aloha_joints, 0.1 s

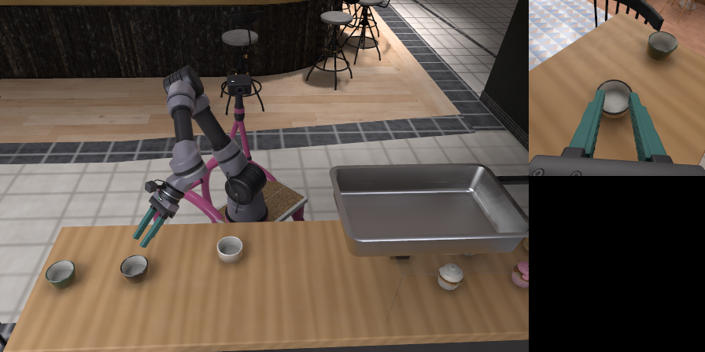R joints -15 -33 -61 123 -97 68 -116, 309 -603 118, -5 -75 -66, -99 11 -4, 32. Camera 1077 -945 973, -52 58 -63, 74 67 1
[-0.256, -0.568, -1.070, 2.139, -1.696, 1.190, -2.017, 0.40]

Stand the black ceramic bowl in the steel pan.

[-0.243, -0.602, -1.128, 2.173, -1.743, 1.139, -1.994, 0.40]
